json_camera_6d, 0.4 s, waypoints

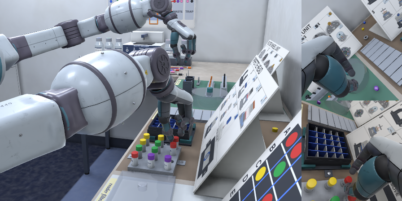R 73 94 848, 4 94 34, 73 -26 63, 12, tips 22 35 153, 23 81 155, 8 54 93. L 134 -176 1249, -1 95 30, -87 -16 46, 1, tips 21 -42 153, 24 -73 155, 9 -55 93. Camera 407, 0 -95 -30
{"right": {"position": [0.073, 0.094, 0.848], "rotation": [-0.679, -0.220, 0.700, 0.733, -0.257, 0.630], "gripper": 0.012, "thumb": [0.022, 0.035, 0.153], "index": [0.023, 0.081, 0.155], "middle": [0.008, 0.054, 0.093]}, "left": {"position": [0.134, -0.176, 1.249], "rotation": [-0.490, 0.255, -0.834, -0.872, -0.156, 0.465], "gripper": 0.001, "thumb": [0.021, -0.042, 0.153], "index": [0.024, -0.073, 0.155], "middle": [0.009, -0.055, 0.093]}}

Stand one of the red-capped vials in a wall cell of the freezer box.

{"right": {"position": [0.075, 0.103, 0.852], "rotation": [-0.680, -0.220, 0.700, 0.732, -0.258, 0.630], "gripper": 0.012, "thumb": [0.022, 0.035, 0.153], "index": [0.023, 0.081, 0.155], "middle": [0.008, 0.055, 0.093]}, "left": {"position": [0.135, -0.176, 1.249], "rotation": [-0.491, 0.255, -0.833, -0.871, -0.156, 0.465], "gripper": 0.001, "thumb": [0.021, -0.042, 0.153], "index": [0.024, -0.073, 0.155], "middle": [0.009, -0.055, 0.093]}}
